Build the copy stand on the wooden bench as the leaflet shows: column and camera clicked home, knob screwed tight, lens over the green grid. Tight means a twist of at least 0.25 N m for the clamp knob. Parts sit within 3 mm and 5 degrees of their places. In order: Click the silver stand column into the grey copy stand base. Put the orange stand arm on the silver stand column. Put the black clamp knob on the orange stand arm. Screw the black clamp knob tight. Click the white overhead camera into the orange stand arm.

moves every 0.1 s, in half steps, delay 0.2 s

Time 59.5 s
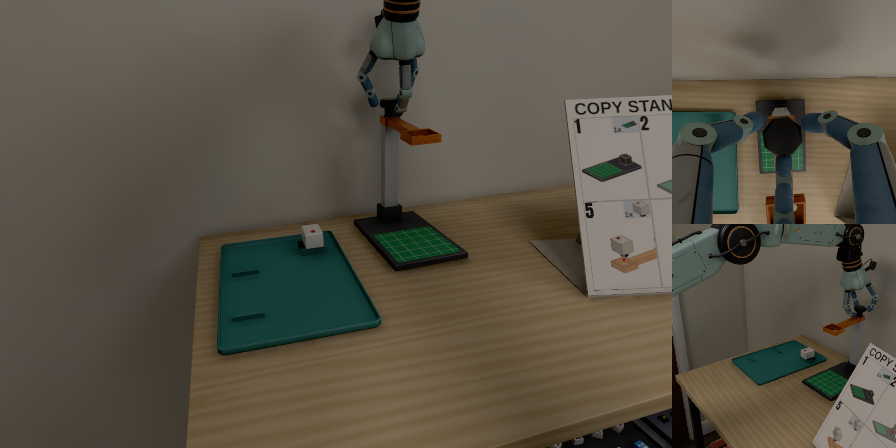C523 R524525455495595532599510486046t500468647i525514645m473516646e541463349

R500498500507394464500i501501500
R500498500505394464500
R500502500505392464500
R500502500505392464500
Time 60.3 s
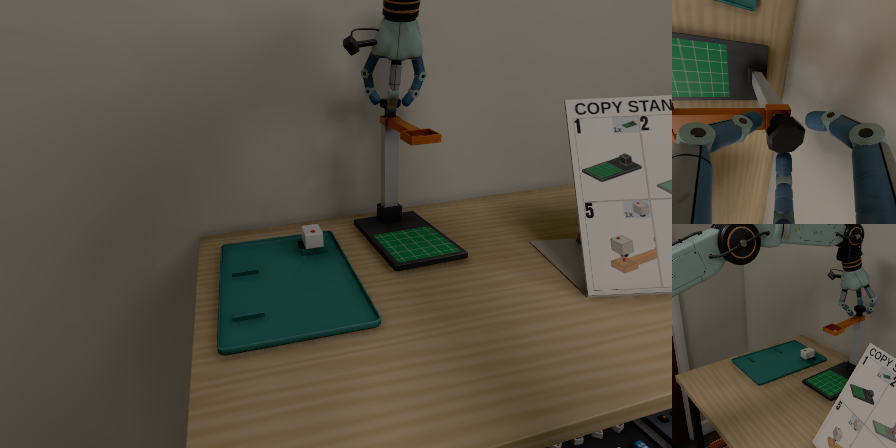C523 R524525455495595532500468595049t500467646i528516646m472516646e541463349

R500500500505394464500
R500500500505394464500
R500500500505394464500
R500498500505394464500
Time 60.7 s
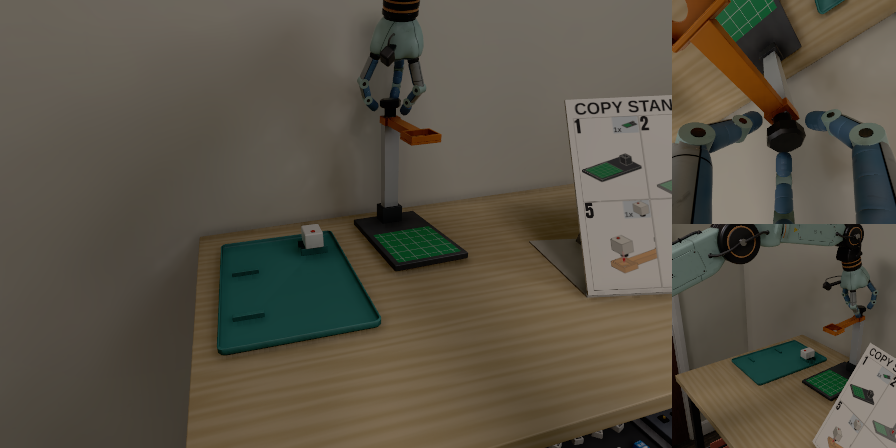C523 R525525455496595532418478553049t500467646i528516646m472516646e541463349

R500500500505394464500
R500500500505394464500
R500500500507394464500
R500500500507392464500
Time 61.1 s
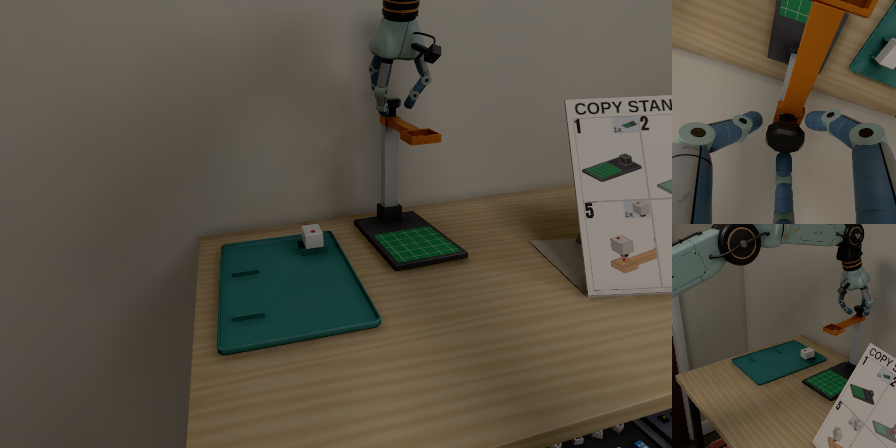C523 R524525455495595532403504475049t500467646i528516646m472516646e541464349

R500500500505392464500
R500500500505392464500
R500500500507402466500
R500500500505438478500
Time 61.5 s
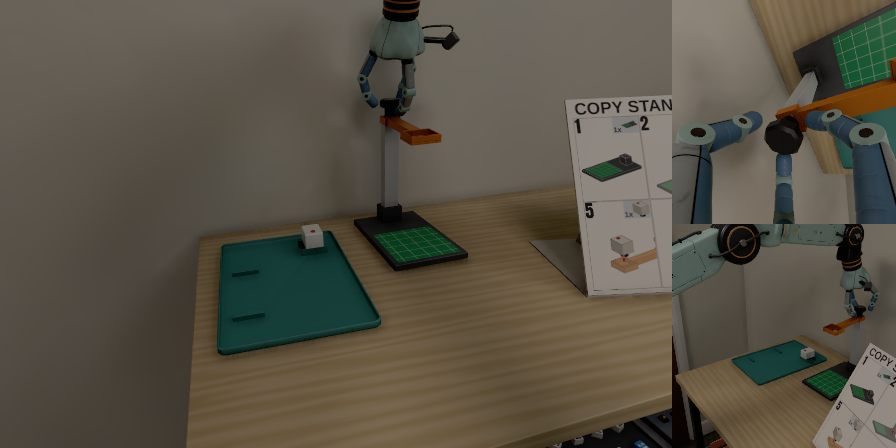C523 R524525455495595532447524419049t500467646i528516646m472516646e541463349

hold
hold
hold
R500498500t500505500i496498500m503498500
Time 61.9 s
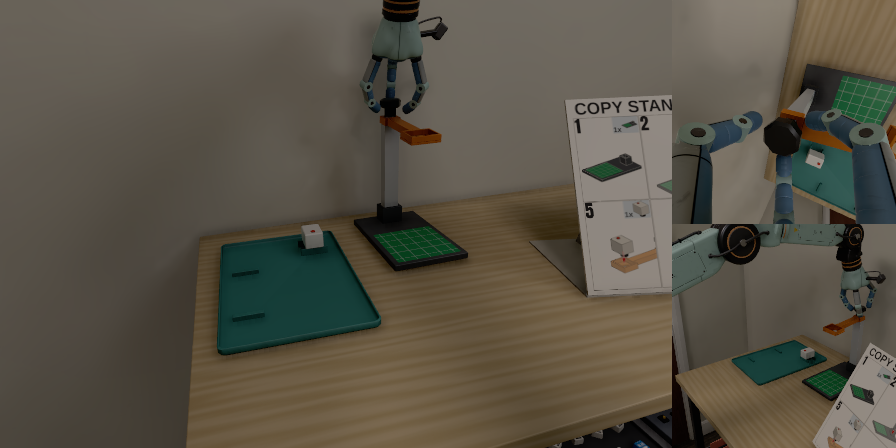C523 R524525455495595532494532405049t500467646i528516646m472516646e541463349

R500498500500502500500
R500498500499506502500t500505500m503498500
R500500500499510504500t500503500i497498500m503498500
R500500500498524508500t500507498i492495498m508496498
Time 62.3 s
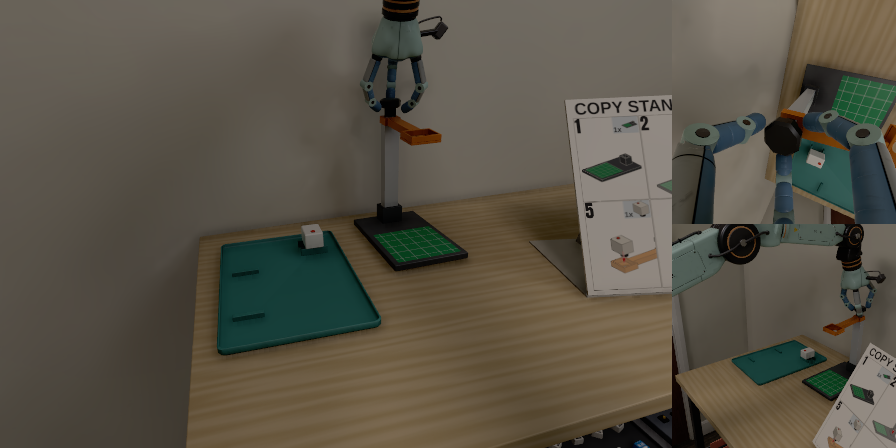C523 R524525455495595532493532405042t500471646i525515646m475514646e541463349

R500500500498540514500t500516493i481489491m519489491
R500500500497566522500t500520491i477487487m524486487
R501500498495588530500t500513494i484492492m515490492
R501498498493598534500t500511496i486494494m513490493
